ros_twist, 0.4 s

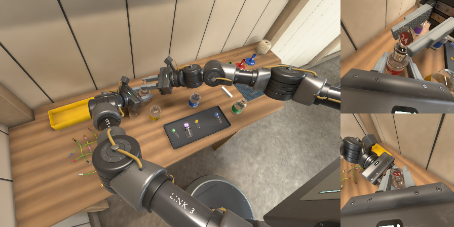R 708 239 963, 49 77 -41, 85 -53 0, 29. L 710 236 896, 27 -86 -44, -95 -30 0, 49. Camera 279 413 1525, 39 -32 -86, -46 -88 12

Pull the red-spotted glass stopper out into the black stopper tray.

right_twist: {linear: {x: 0.000, y: -0.002, z: 0.060}, angular: {x: 0.00, y: 0.00, z: 0.00}}
right_gripper: {position: 0.000}
left_twist: {linear: {x: 0.000, y: 0.000, z: 0.000}, angular: {x: 0.00, y: 0.00, z: 0.00}}
left_gripper: {position: 0.039}
